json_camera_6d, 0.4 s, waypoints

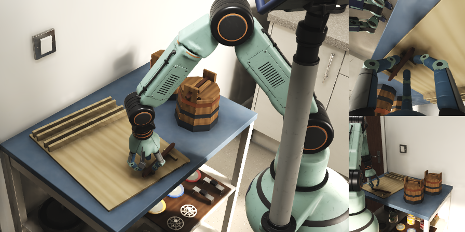R -83 147 1471, 4 66 75, -85 -37 37, 34, tips 0 -25 146, 21 12 147, -22 13 147. Base. Camera 1079, 7 -79 -61
{"arm": {"position": [-0.083, 0.147, 1.471], "rotation": [-0.521, 0.656, -0.546, -0.852, -0.367, 0.373], "gripper": 0.034, "thumb": [0.000, -0.025, 0.146], "index": [0.021, 0.012, 0.147], "middle": [-0.022, 0.013, 0.147]}, "base": [0.000, 0.000, 0.000]}

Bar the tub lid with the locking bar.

{"arm": {"position": [-0.088, 0.170, 1.489], "rotation": [-0.515, 0.658, -0.549, -0.856, -0.364, 0.367], "gripper": 0.034, "thumb": [0.000, -0.025, 0.147], "index": [0.022, 0.013, 0.147], "middle": [-0.022, 0.013, 0.147]}, "base": [0.000, 0.000, 0.000]}
